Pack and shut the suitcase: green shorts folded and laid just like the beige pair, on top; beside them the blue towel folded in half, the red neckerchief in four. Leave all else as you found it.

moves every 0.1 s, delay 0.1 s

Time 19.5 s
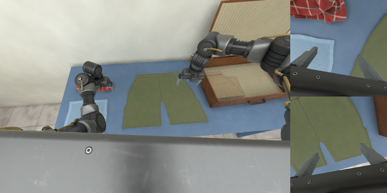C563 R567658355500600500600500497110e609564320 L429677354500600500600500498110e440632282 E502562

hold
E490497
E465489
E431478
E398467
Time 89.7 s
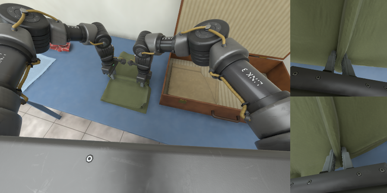C560 R496651358495600502528500596016e547556328 L449651372501600500472500404017e414549333 E503560

R501504500499500500493 L499504500500500501491
hold
R500505500500500500494 L499506500500500500494
R501505500500500500494 L499505500499500500494
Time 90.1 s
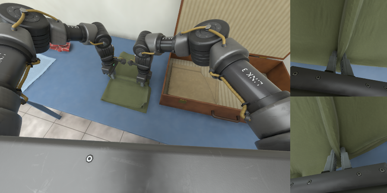C560 R496651358495600502528500596011e547556328 L449651373500600501472501404012e414549333 E503560

R501504500499501500494 L499505500499501501494
R501505501499501500494
R501505501500500500494 L499505500500500500500
R501504500
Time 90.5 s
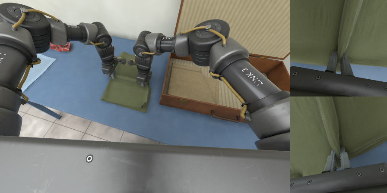C560 R496651358495600502529500596011e547556328 L449651373500600500471500404011e414549333 E503560

L499504500
hold
hold
hold
hold
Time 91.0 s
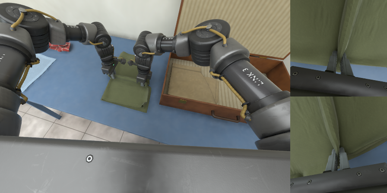C560 R496651358495600502528500596008e547556328 L449650372501600501472501404011e414549333 E503560

hold
R501503501 L499503500
R501498501e499495500 L499498500e502496501
R501490500e498488499 L499491500e503488501
R501482500e499481499 L499482500e503481501
R501475499e499475500 L500474500e501475500
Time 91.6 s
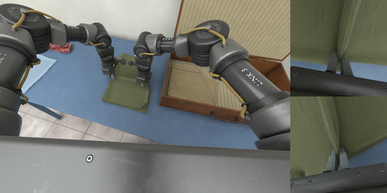C560 R496652358495600502528500596007e547557327 L449652372500600500472500404010e414550332 E503560

R501469499e500471500 L500468500e499471500
R501468500e501471501 L499469500e499471500
R501472500e500474500 L499472500e500473500
R501476500e499476500 L500476500e501476500
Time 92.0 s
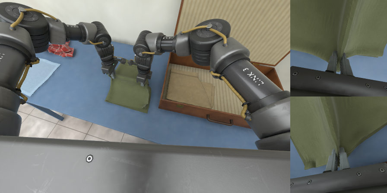C560 R496650358495600502528500596007e547556328 L449650372500600500472500404010e414549332 E503560

R500476500e499476500 L500476500e501476500
R500476499e499477500 L499477499e501477500
R500476499e499476500 L499476499e500476500
R501476499e499476500 L500476499e500477500
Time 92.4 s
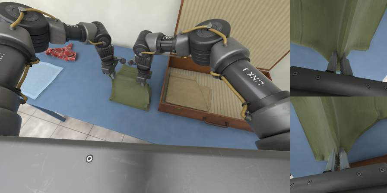C560 R496650358495600502528500596007e547557328 L449650372500600500472500404010e414550332 E503560

R501479500e499478500 L500478500e501478500
R501484500e498483499 L500484500e502483500
R501492500e498489500 L500492500e501490501
Re499497501
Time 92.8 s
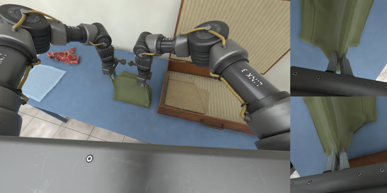C560 R496653358495600502528500596007e547557327 L449653372500600500472500404010e414551332 E503560

hold
R500498500
hold
hold
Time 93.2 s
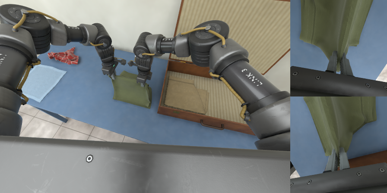C560 R496652358495600502528500596007e547557327 L449652372500600500472500404010e414550332 E503560

hold
hold
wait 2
L500498500
R501495500 L500494500
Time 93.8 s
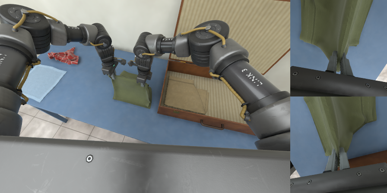C560 R496652358495600502528500596007e547557327 L449652372500600500472500404010e414550332 E503560

R501490500501499500500 L500490500501499500500
R501483500 L500483500
R501478500502498499500 L500478500502498500500
R501472501502497499500 L501472501503497500500
